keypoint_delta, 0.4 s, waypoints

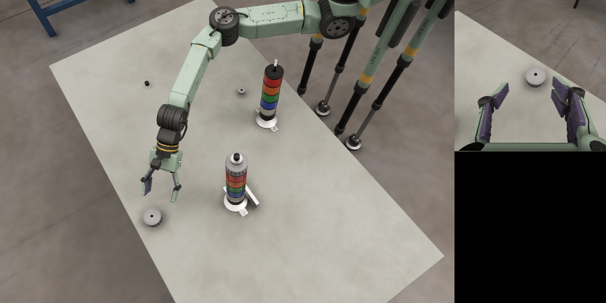R -219 1028 379, -21 72 -66, -95 1 31, 80. Base. Camera 1117, -1 89 45, 100 1 0

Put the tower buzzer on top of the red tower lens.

R482533456479499496485496513 B500500500
